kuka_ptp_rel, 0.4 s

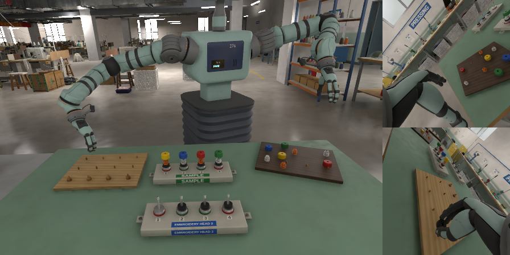R joints -46 65 31 83 134 -64 -54, 182 -640 57, 0 0 -100, 94 34 0, 16, tips 13 25 104, 20 52 105, 5 53 105. L joints 90 92 -96 130 76 -49 65, 426 259 206, 0 0 -100, -94 34 0, 81, tips 13 10 103, 18 -89 104, 3 -90 105. Torso joints 319. Base. Camera 1086 -541 457, -87 31 -37, 35 94 -3

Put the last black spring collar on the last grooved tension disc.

R: PTP_REL {A1 -1.53, A2 9.31, A3 2.50, A4 8.33, A5 -3.85, A6 6.03, A7 15.37}
R: GRIP(0.3)
R: SET_thumb({thumb_x 0.9, thumb_y 2.9, thumb_z -1.1})
R: SET_index({index_x 0.1, index_y -1.1, index_z -0.1})
R: SET_middle({middle_x 0.1, middle_y -1.4, middle_z -1.1})
L: PTP_REL {A1 0.75, A2 0.41, A3 0.22, A4 0.30, A5 1.07, A6 -0.54, A7 -0.30}
SET_torso({t1 -4.1})
